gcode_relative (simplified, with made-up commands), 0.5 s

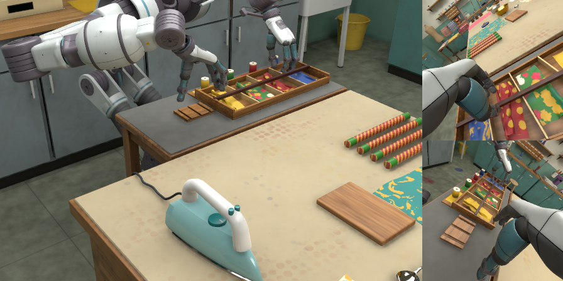R 555 -405 128, -1 0 -100, 35 94 0, 119, tips 22 -14 152, 30 130 153, 6 130 155. L 631 6 81, 3 -3 -100, -95 31 -4, 32, tips 21 -32 153, 30 -84 154, 6 -84 155. Base. Camera 1340 -1619 808, -45 73 -51, 85 52 0

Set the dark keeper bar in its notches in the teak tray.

T2 G91 G1 X0.5 Y0.6 Z13.3 A0.4 B0.2 C0.0 S31.7
